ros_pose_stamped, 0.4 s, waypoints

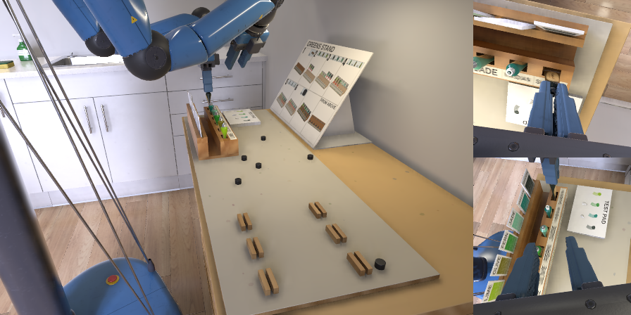R 520 -84 243, 0 64 -77, 100 0 0, 35. L 536 119 130, -3 -9 -100, 36 93 -10, 8. Base. Camera -3 -861 387, 50 75 -43, 83 -56 -3
right_pose: {position: {x: 0.5203, y: -0.0841, z: 0.2427}, orientation: {x: -0.664, y: -0.665, z: -0.241, w: 0.242}}
right_gripper: {position: 0.0348}
left_pose: {position: {x: 0.5362, y: 0.1192, z: 0.1297}, orientation: {x: -0.185, y: -0.981, z: 0.048, w: 0.006}}
left_gripper: {position: 0.0078}
base: {forward: 0.0000, left: 0.0000, turn_left: 0.000}

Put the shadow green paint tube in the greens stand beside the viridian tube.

right_pose: {position: {x: 0.5200, y: -0.0844, z: 0.2429}, orientation: {x: -0.662, y: -0.669, z: -0.240, w: 0.238}}
left_pose: {position: {x: 0.5327, y: 0.1117, z: 0.1067}, orientation: {x: -0.187, y: -0.982, z: 0.007, w: -0.001}}
left_gripper: {position: 0.0000}
base: {forward: 0.0005, left: 0.0005, turn_left: 0.000}
